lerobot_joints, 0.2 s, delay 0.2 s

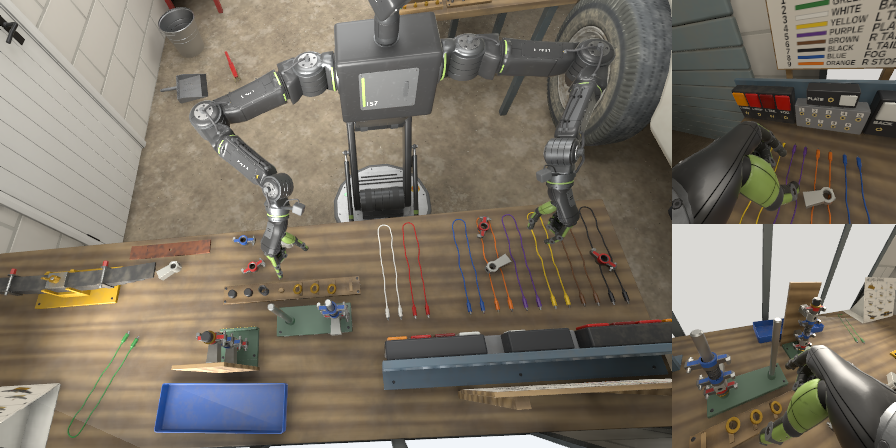R joints 89 69 -94 115 44 -63 110, 542 -308 210, 34 34 -88, 74 -68 3, 63, tips 15 -7 124, 15 98 126, 7 43 74, -10 40 66, -22 39 60. L joints 90 82 -94 113 57 -52 88, 510 375 215, 27 -38 -89, -81 -59 0, 24, tips 15 -20 124, 15 -74 125, 7 -43 74, -10 -41 65, -21 -40 59. Torso joints 443. Base. Camera 866 -91 1167, -41 -8 -91, 3 99 -11
{"right_j1.pos": 88.7, "right_j2.pos": 69.1, "right_j3.pos": -94.1, "right_j4.pos": 114.9, "right_j5.pos": 44.2, "right_j6.pos": -63.2, "right_j7.pos": 110.4, "right_grip.pos": 65, "right_thumb_x.pos": 15.0, "right_thumb_y.pos": -6.9, "right_thumb_z.pos": 124.2, "right_index_x.pos": 14.7, "right_index_y.pos": 98.4, "right_index_z.pos": 125.9, "right_middle_x.pos": 6.5, "right_middle_y.pos": 43.1, "right_middle_z.pos": 73.9, "right_ring_x.pos": -9.7, "right_ring_y.pos": 40.4, "right_ring_z.pos": 65.7, "right_little_x.pos": -21.5, "right_little_y.pos": 38.8, "right_little_z.pos": 59.8, "left_j1.pos": 90.2, "left_j2.pos": 82.3, "left_j3.pos": -94.0, "left_j4.pos": 113.2, "left_j5.pos": 57.2, "left_j6.pos": -51.7, "left_j7.pos": 88.2, "left_grip.pos": 25, "left_thumb_x.pos": 14.6, "left_thumb_y.pos": -19.7, "left_thumb_z.pos": 124.0, "left_index_x.pos": 15.0, "left_index_y.pos": -74.0, "left_index_z.pos": 124.8, "left_middle_x.pos": 6.5, "left_middle_y.pos": -43.4, "left_middle_z.pos": 74.0, "left_ring_x.pos": -9.6, "left_ring_y.pos": -40.6, "left_ring_z.pos": 65.5, "left_little_x.pos": -21.0, "left_little_y.pos": -39.5, "left_little_z.pos": 59.2, "t1.pos": 443.1, "forward.pos": 0.0, "left.pos": 0.0, "turn_left.pos": 0.0}

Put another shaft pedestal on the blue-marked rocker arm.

{"right_j1.pos": 85.3, "right_j2.pos": 72.3, "right_j3.pos": -99.8, "right_j4.pos": 126.6, "right_j5.pos": 32.2, "right_j6.pos": -76.8, "right_j7.pos": 134.7, "right_grip.pos": 65, "right_thumb_x.pos": 15.0, "right_thumb_y.pos": -6.8, "right_thumb_z.pos": 124.2, "right_index_x.pos": 14.6, "right_index_y.pos": 100.6, "right_index_z.pos": 125.8, "right_middle_x.pos": 6.6, "right_middle_y.pos": 43.1, "right_middle_z.pos": 74.0, "right_ring_x.pos": -9.9, "right_ring_y.pos": 40.2, "right_ring_z.pos": 65.3, "right_little_x.pos": -21.3, "right_little_y.pos": 38.6, "right_little_z.pos": 59.0, "left_j1.pos": 90.4, "left_j2.pos": 82.3, "left_j3.pos": -93.8, "left_j4.pos": 113.2, "left_j5.pos": 57.5, "left_j6.pos": -52.0, "left_j7.pos": 88.0, "left_grip.pos": 26, "left_thumb_x.pos": 14.7, "left_thumb_y.pos": -19.3, "left_thumb_z.pos": 124.1, "left_index_x.pos": 15.0, "left_index_y.pos": -74.0, "left_index_z.pos": 124.8, "left_middle_x.pos": 6.6, "left_middle_y.pos": -43.8, "left_middle_z.pos": 73.5, "left_ring_x.pos": -9.6, "left_ring_y.pos": -40.6, "left_ring_z.pos": 65.2, "left_little_x.pos": -20.8, "left_little_y.pos": -39.5, "left_little_z.pos": 59.2, "t1.pos": 441.0, "forward.pos": -0.1, "left.pos": 0.0, "turn_left.pos": 0.0}
